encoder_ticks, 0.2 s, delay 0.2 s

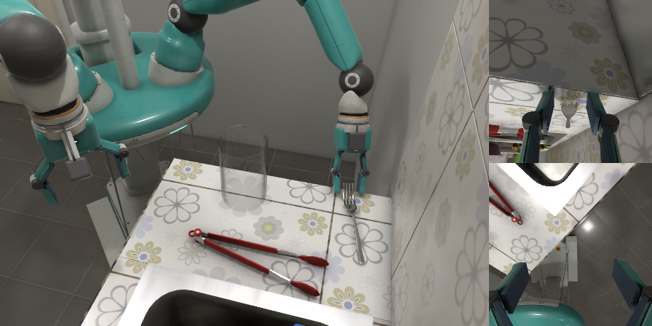R joints -9 42 51 -20 90 9, 589 -204 237, 0 0 -100, 0 -100 0, 96. L joints 17 46 81 13 28 -63, 657 297 18, 44 -28 -85, 53 85 0, 40. Torso joints 491. Camera 1067 -202 694, -62 35 -70, 50 87 -1
1947,2521,2634,1823,3074,2155,96,2243,2574,2964,2191,2365,1328,40,491

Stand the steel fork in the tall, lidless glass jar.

1947,2522,2633,1823,3075,2155,96,2241,2571,2969,2183,2360,1339,0,491
